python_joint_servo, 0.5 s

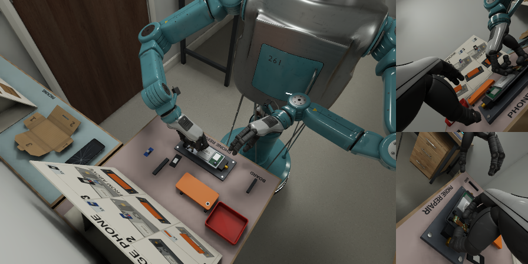R joints 52 49 -52 101 93 -65 -49, 459 -170 19, 1 9 -100, 10 99 9, 12, tips 18 28 105, 18 66 107, 6 44 74. L joints 72 26 -109 130 -28 -84 96, 430 -22 81, 62 -30 -73, -66 32 -68, 72, tips 15 -3 124, 21 -90 125, 4 -90 126. Torso joints 286. Base. Camera 859 46 739, -52 -26 -81, -48 88 2
right.servo_j([0.912, 0.860, -0.908, 1.759, 1.623, -1.135, -0.858])
right.gripper.move(0.012)
right.move_thumb(0.018, 0.028, 0.105)
right.move_index(0.018, 0.066, 0.107)
right.move_middle(0.006, 0.044, 0.074)
left.servo_j([1.264, 0.448, -1.911, 2.261, -0.495, -1.460, 1.674])
left.gripper.move(0.072)
left.move_thumb(0.015, -0.003, 0.124)
left.move_index(0.021, -0.090, 0.125)
left.move_middle(0.004, -0.090, 0.126)
torso.move(0.286)
base.move(0.000, 0.000, 0.000)

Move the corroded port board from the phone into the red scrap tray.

right.servo_j([0.910, 0.854, -0.912, 1.750, 1.621, -1.133, -0.863])
right.gripper.move(0.005)
right.move_thumb(0.018, 0.032, 0.106)
right.move_index(0.019, 0.060, 0.107)
left.servo_j([1.265, 0.449, -1.910, 2.261, -0.493, -1.458, 1.674])
left.move_middle(0.004, -0.091, 0.126)
